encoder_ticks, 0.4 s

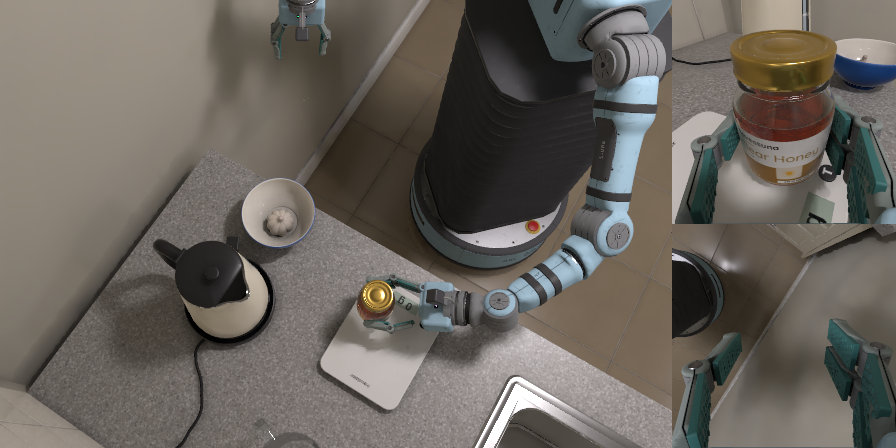R joints 84 -17 33 -2 -111 118, 563 -59 181, 10 3 -99, 97 -21 9, 76. L joints 14 52 66 -63 41 -73, 540 461 76, 90 -34 -27, -35 -94 0, 68. Torso joints 370. Camera 650 716 1280, -6 -33 -94, -97 23 -2
3005,1859,2419,2025,786,3388,76,2212,2637,2800,1331,2519,1215,68,370

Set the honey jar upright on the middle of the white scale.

2999,1859,2433,2023,778,3387,76,2327,2626,2587,1338,2564,1128,57,370
